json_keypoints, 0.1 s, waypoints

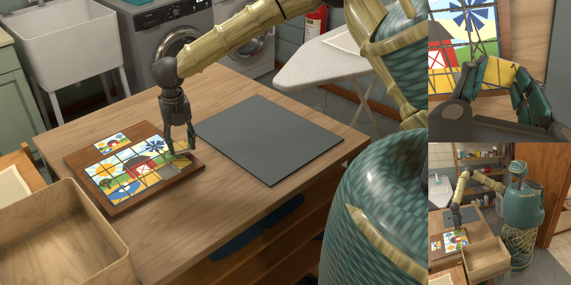R 742 16 70, 0 -1 -100, -42 -91 1, 50. Base. Camera -112 534 794, 64 -48 -59, -65 -76 -8
{"arm": {"points": [742.2, 17.1, 190.4, 756.6, 47.6, 70.1, 727.4, -15.5, 70.7]}, "base": [0.0, 0.0, 0.000]}

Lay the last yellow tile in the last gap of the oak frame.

{"arm": {"points": [718.1, 84.6, 174.8, 721.2, 117.9, 54.9, 715.9, 51.4, 54.8]}, "base": [0.0, 0.0, -0.001]}
